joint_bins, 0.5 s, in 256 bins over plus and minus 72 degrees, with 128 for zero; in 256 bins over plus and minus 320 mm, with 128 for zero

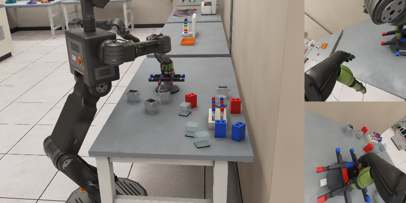R joints 87 -8 -97 63 73 -115 151, 493 16 955, 0 0 -100, 13 -99 0, 34, tips 15 13 124, 15 81 126, 7 44 73, -10 40 64, -21 38 57. L joints 99 76 -91 132 65 -74 60, 422 275 1048, 0 0 -100, -100 0 0, 96, tips 15 12 123, 21 -106 124, 4 -106 125, -13 -107 122, -28 -104 102. Torso joints 450. Base. Camera -639 -1641 1606, 48 79 -38, 84 -54 -5

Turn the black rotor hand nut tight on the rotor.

131 137 125 151 119 138 108 90 128 128 128 128 128 128 128 128 128 128 128 129 128 128 129 128 128 128 128 128 128 128 255 128 128 128 128 128 128 128 128 128 128 128 128 128 128 128 128 128 128 128
